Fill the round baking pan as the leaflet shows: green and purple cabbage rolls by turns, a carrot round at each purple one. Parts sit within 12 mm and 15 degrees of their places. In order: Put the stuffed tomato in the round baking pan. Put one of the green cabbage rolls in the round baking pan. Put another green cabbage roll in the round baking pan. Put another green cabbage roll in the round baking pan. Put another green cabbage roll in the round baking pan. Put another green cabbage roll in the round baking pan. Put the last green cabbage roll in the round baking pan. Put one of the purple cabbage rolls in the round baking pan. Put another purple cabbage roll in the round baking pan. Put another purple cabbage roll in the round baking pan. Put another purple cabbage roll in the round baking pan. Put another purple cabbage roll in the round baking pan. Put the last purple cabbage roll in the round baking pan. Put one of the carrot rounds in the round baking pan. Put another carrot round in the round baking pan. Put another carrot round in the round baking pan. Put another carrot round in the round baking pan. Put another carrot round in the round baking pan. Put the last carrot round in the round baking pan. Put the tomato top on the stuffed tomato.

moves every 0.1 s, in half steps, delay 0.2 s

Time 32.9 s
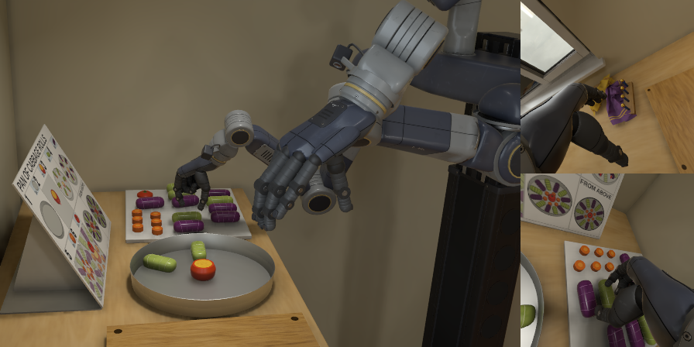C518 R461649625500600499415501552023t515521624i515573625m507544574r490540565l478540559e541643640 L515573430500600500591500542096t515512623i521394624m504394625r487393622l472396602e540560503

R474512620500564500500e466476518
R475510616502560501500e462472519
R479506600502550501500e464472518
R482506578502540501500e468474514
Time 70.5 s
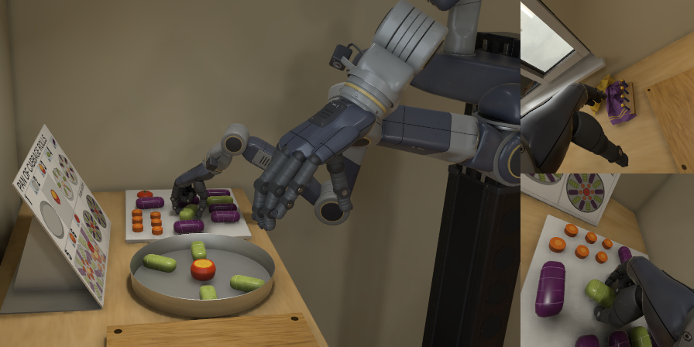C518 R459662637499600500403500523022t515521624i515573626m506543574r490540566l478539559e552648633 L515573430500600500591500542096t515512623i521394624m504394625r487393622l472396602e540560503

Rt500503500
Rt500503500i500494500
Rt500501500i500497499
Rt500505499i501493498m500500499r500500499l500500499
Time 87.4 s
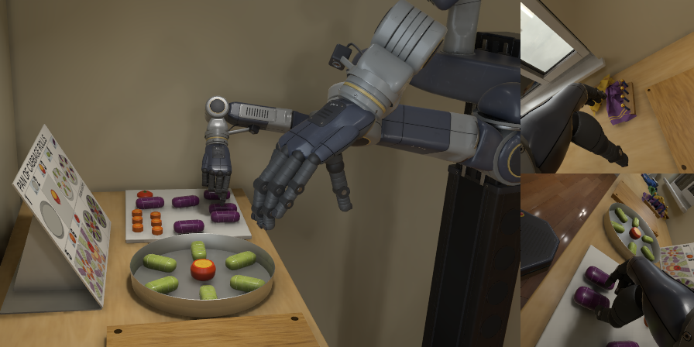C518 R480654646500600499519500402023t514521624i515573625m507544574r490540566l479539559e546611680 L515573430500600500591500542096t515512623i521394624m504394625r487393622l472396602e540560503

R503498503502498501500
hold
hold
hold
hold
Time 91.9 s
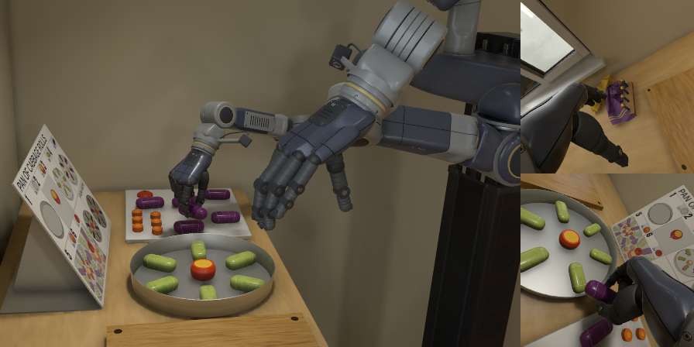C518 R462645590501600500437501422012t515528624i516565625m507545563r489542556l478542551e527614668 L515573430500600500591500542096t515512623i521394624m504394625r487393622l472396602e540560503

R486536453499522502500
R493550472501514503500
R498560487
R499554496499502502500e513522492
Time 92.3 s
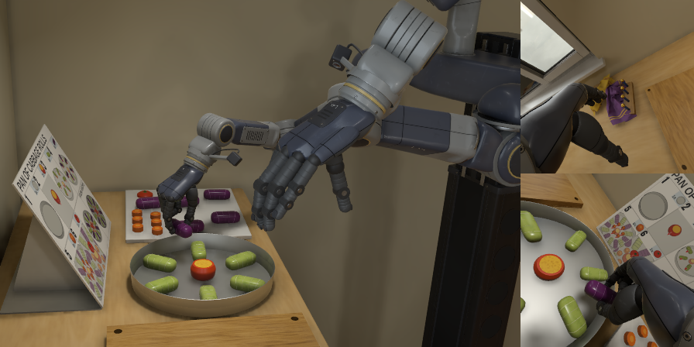C518 R459651579501600500425500434012t515528624i516565625m507545563r489542556l478542551e521618660 L515573430500600500591500542096t515512623i521394624m504394625r487393622l472396602e540560503

R502544501
R502528501
R503516499
R502506501
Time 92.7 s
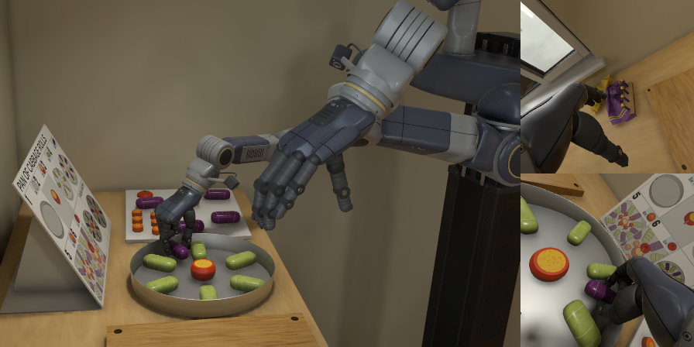C518 R458662578500600500424500435012t515528624i516565625m507545563r489542556l478542551e524622658 L515573430500600500591500542096t515512623i521394624m504394625r487393622l472396602e540560503

hold
hold
hold
Rt500505499i500495499
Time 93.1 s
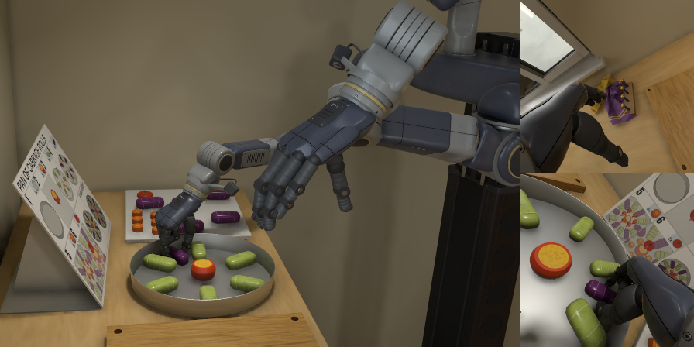C518 R458664578500600500424500435012t515528624i516565625m507545563r489542556l478542551e525623658 L515573430500600500591500542096t515512623i521394624m504394625r487393622l472396602e540560503

R502496501t500501500i500499500
Rt500498500i500501500
R502494501t500497500i500503500
R503486499t500497500i500504500
R503476499t500494500i500506500m500499503r500499502l500499502
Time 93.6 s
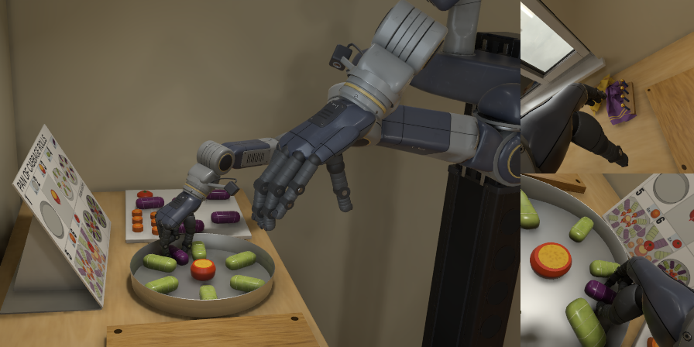C518 R458663578500600500424500435016t515525624i515568625m507545563r489542556l478542551e524622658 L515573430500600500591500542096t515512623i521394624m504394625r487393622l472396602e540560503

R503458503500498500500m500499507r501497503l500499504
R506442508500496500500m500498507r500499506l500499503
R511442518500488500500i500502500m499499507r500499504l501499505e491468520
R518452534500480500500m499500505
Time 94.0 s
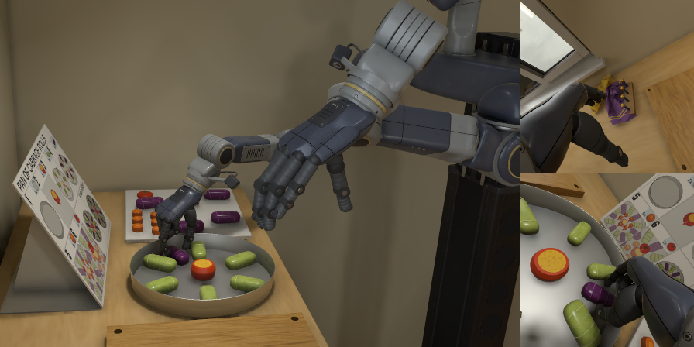C518 R459657579500600500425500434023t515520624i515573625m507544567r490540559l478541554e523619660 L515573430500600500591500542096t515512623i521394624m504394625r487393622l472396602e540560503

R526468553500472500500r500500502l501499504
R534486568500462500500m500501502r500500502l500500502
R540500587501452498500t500499500r500500502
R546508600501442498500r500500502l500500501
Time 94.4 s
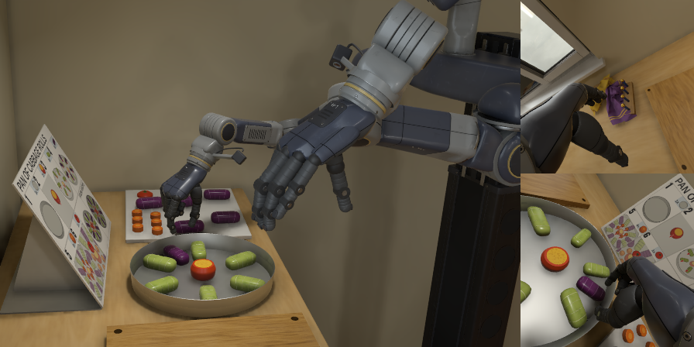C518 R463648588499600500438500422024t515520624i515575625m506543573r490540563l479539558e529615668 L515573430500600500591500542096t515512623i521394624m504394625r487393622l472396602e540560503

R550512608500438500500r500500502
R551516610500436500500
R548516601501440498500
R544516589501448498500e517482518
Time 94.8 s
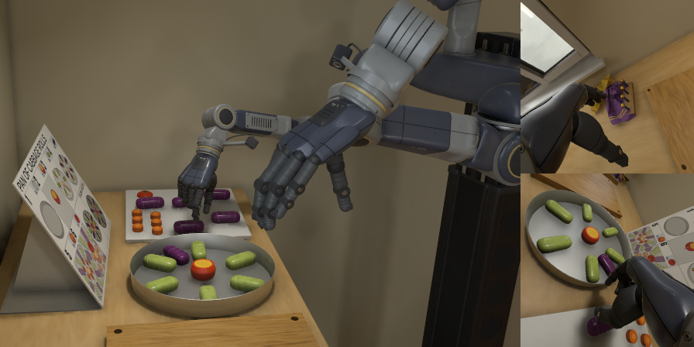C518 R474650614499600500483500401025t515519624i515575625m506544574r490540565l478539560e542615676 L515573430500600500591500542096t515512623i521394624m504394625r487393622l472396602e540560503

R536514574501458498500
R527510558501468498500
R519506538503478499500
R514504522503488499500
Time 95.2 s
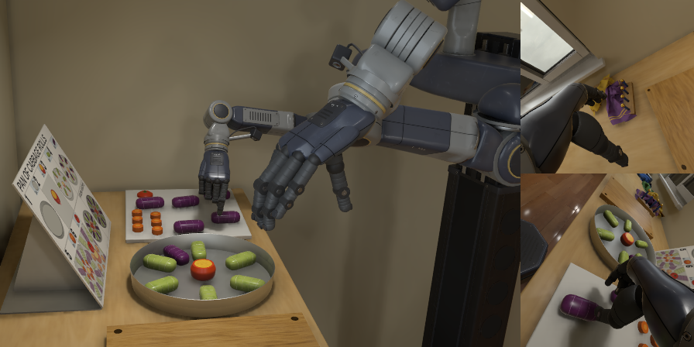C518 R481653629499600499514499401025t515519624i515575625m506544574r490540566l478539560e546612679 L515573430500600500591500542096t515512623i521394624m504394625r487393622l472396602e540560503

R508502509
R503500503501498498500
hold
hold
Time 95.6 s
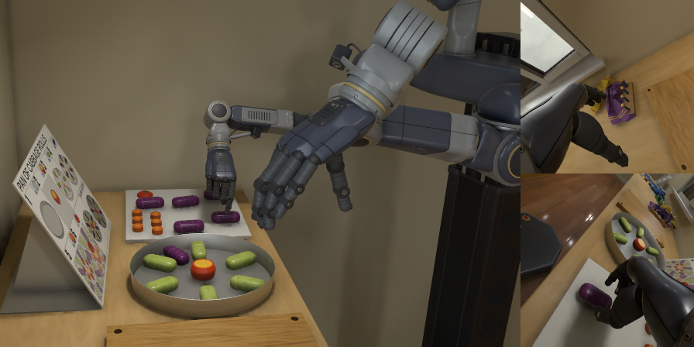C518 R483654633500600500522500402025t515519624i515575625m506544574r490540566l478539560e546612679 L515573430500600500591500542096t515512623i521394624m504394625r487393622l472396602e540560503

R503508497500506500500
R502516494500512500500
R503526497502510501500
R503532499
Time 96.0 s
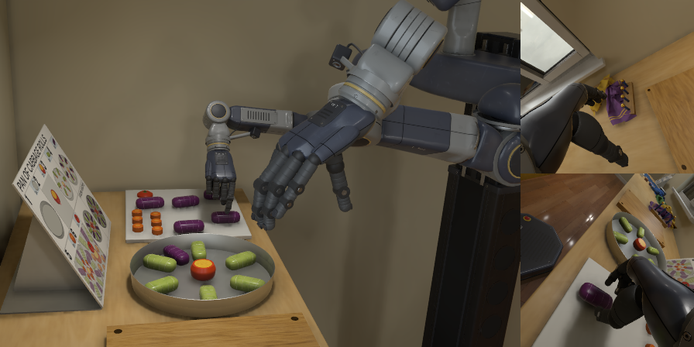C518 R483655633500600500519500402025t515519624i515575625m506544574r490540566l478539560e547613679 L515573430500600500591500542096t515512623i521394624m504394625r487393622l472396602e540560503

R503526499
R501516498e501500498
R503506499
hold
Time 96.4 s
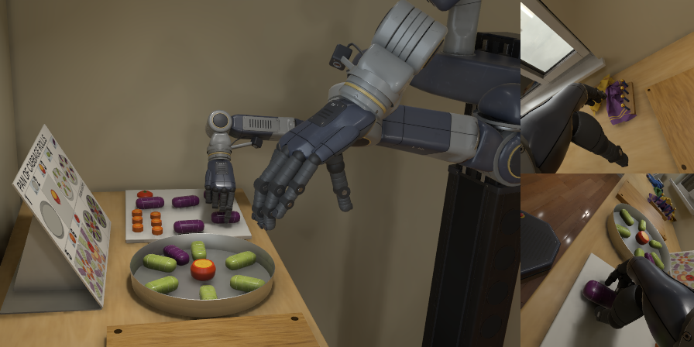C518 R483661633500600500516500401025t515519624i515575625m506544574r490540566l478539560e548615678 L515573430500600500591500542096t515512623i521394624m504394625r487393622l472396602e540560503

hold
hold
Rt501504500i500496500
hold
Rt500504500i499496500
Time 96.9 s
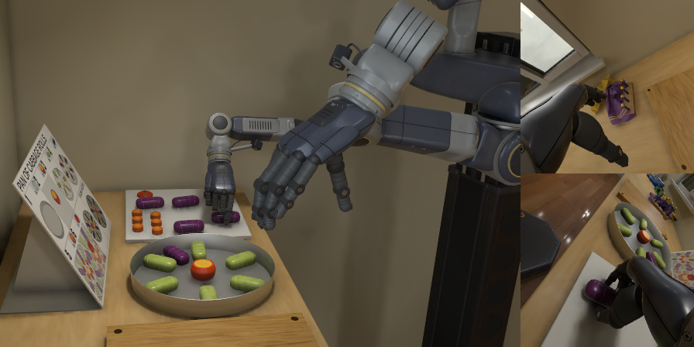C518 R483662633500600500516500401025t515519624i515575625m506544574r490540566l478539560e548615678 L515573430500600500591500542096t515512623i521394624m504394625r487393622l472396602e540560503

Rt500503500i500496500
Rt500503500i500496500
Rt500503500i500496500
Rt500499500i500499500
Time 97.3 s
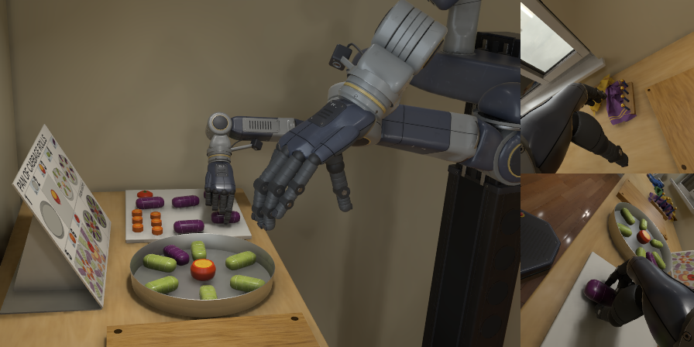C518 R483662633500600500516500401019t515523624i515570625m506544574r490540566l478539560e548615678 L515573430500600500591500542096t515512623i521394624m504394625r487393622l472396602e540560503

Rt500503499i500496499m500500499l501500499
Rt501508499i501491498m500500497r500500497l501500497
Rt501511498i501489497
R503494499m500500497r500500497
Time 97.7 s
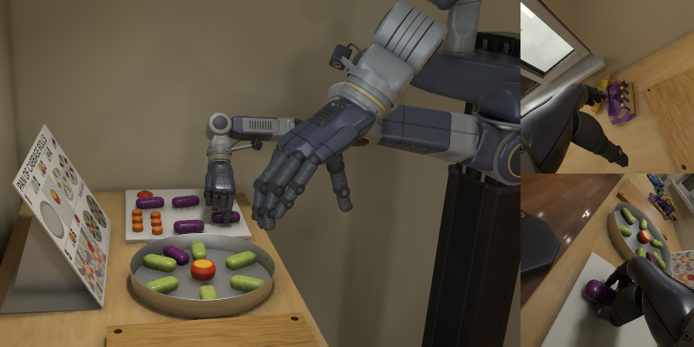C518 R483662633500600500516500401017t515524624i515568625m506544573r490540565l479539559e548615678 L515573430500600500591500542096t515512623i521394624m504394625r487393622l472396602e540560503

R503484499t500511498i501490498m500500497r500500497l501500498
R503466499m500500497l501501498
R504446495m500500497r500500497l501501498
R505438485t501510498i502490498m500500497r500501497l500500498
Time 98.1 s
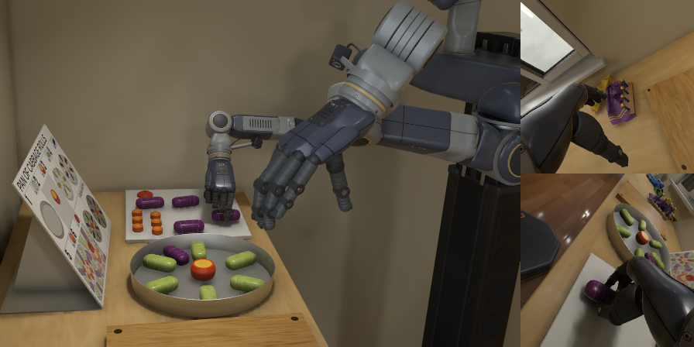C518 R483658633500600500516500401014t515526624i515566625m506544569r490540561l479540556e548614679 L515573430500600500591500542096t515512623i521394624m504394625r487393622l472396602e540560503

R510442470i501489497m500500497l500500498e487480508
R515456450e486486504
R519474432t501511497m500500497r500501498l500501498e485500495
R523488415e479508489
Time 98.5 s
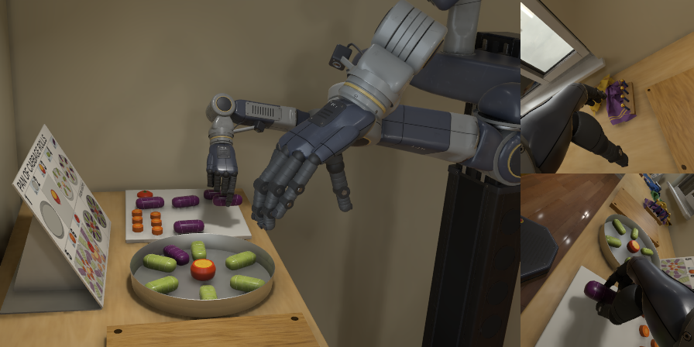C518 R485646626500600501516501401012t515527624i515565625m506544565r490541558l479540553e546610680 L515573430500600500591500542096t515512623i521394624m504394625r487393622l472396602e540560503

R529496396e472512484
R533498384498498499500m500501499r499501499l500501499e462514476
R532498380e451514469
R532498380e443512464
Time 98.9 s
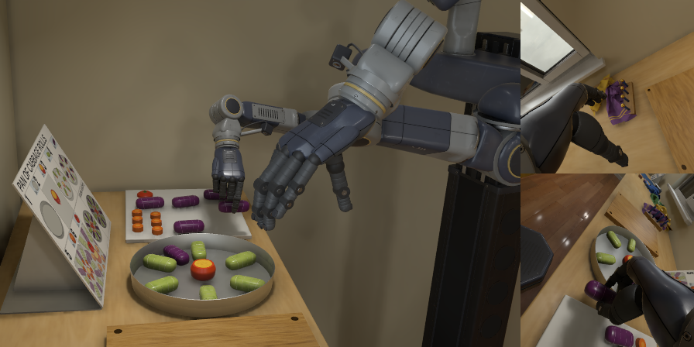C518 R491645604500600501517501401012t515528624i515565625m506544563r490541557l478541552e540612676 L515573430500600500591500542096t515512623i521394624m504394625r487393622l472396602e540560503

R534498381499498502500e438508458
R531500390e438506454
R528502404e444504454
R522512423498500499500e458508456
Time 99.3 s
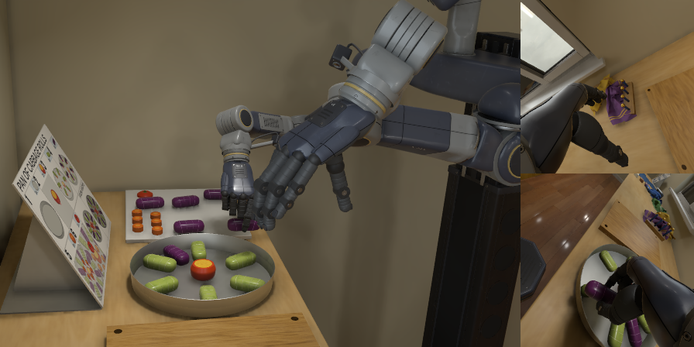C518 R497645578500600501518501402012t515528624i515565625m506545563r490542556l478542551e526614667 L515573430500600500591500542096t515512623i521394624m504394625r487393622l472396602e540560503

R517528443e476514464
R511544461
R507556479
R504558493
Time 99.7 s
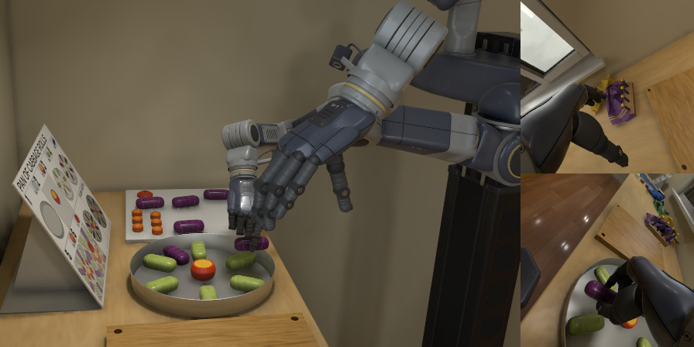C518 R501651564500600501518501402012t515528624i515565625m506545563r490542556l478542551e520617659 L515573430500600500591500542096t515512623i521394624m504394625r487393622l472396602e540560503

R503548499
R502534501
R502522501
R501512503
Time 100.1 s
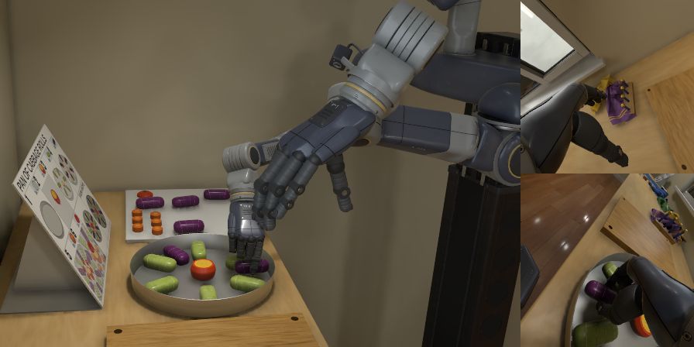C518 R502663563500600500518500402012t515528624i515565625m506545563r490542556l478542551e524622658 L515573430500600500591500542096t515512623i521394624m504394625r487393622l472396602e540560503

hold
hold
hold
Rt500509498r500501499
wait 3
R500498500t500505499i501495499
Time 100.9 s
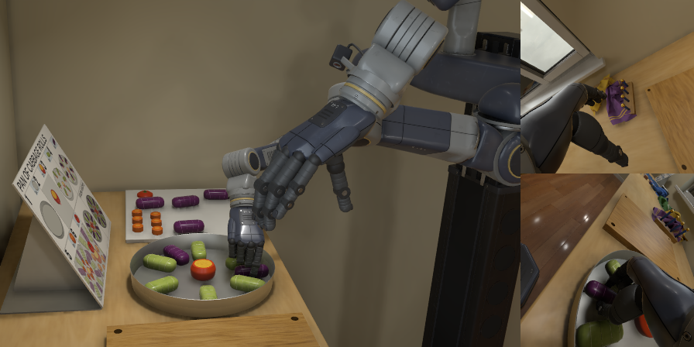C518 R502664563500600500518500402012t515528624i515565625m506545563r490543556l478542551e525623658 L515573430500600500591500542096t515512623i521394624m504394625r487393622l472396602e540560503

Rt500501500i500499500
R502496501t500499500i500502500
R502494501t500497500i500503500
R502488501t500496500i500503500
R502478501t500494500i500506500m500499503r500499502l500499501
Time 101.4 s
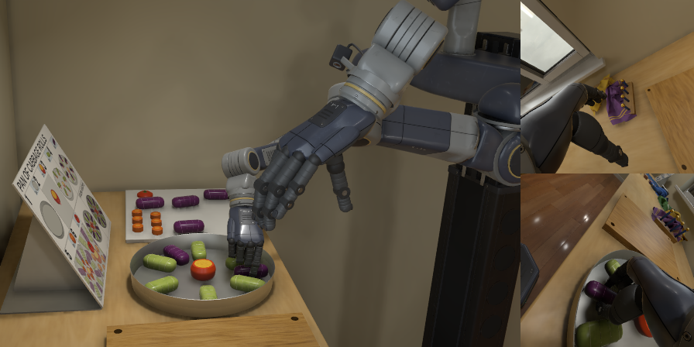C518 R501663563500600500518500402015t515526624i515567625m506545563r490543556l478542551e525623658 L515573430500600500591500542096t515512623i521394624m504394625r487393622l472396602e540560503

R501458503t500495500m500499507r500498506l500500503e482478504
R497442508500498500500i500504500m500498507r500498506l500499503
R487442519t500498500i500502500m500499507r500498504l501498506
R476452534500498500500m500500505r500500504
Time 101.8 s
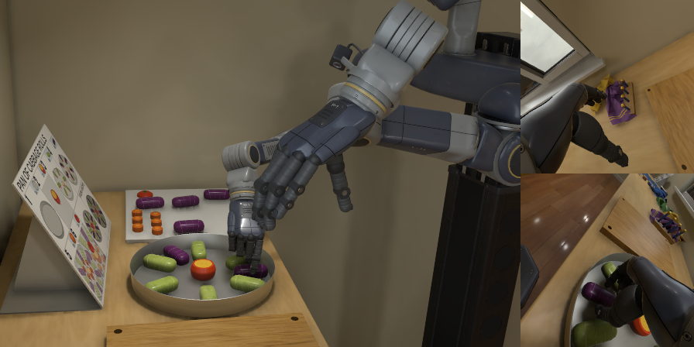C518 R501656564500600500518500402023t515520624i515573625m506544567r490541559l478541553e521618659 L515573430500600500591500542096t515512623i521394624m504394625r487393622l472396602e540560503

R463470553r500500504l500500503
R450488567500496500500m500501502l500500502
R438500583500494500500r500500502e514484526
R430506595500494500500e511482525
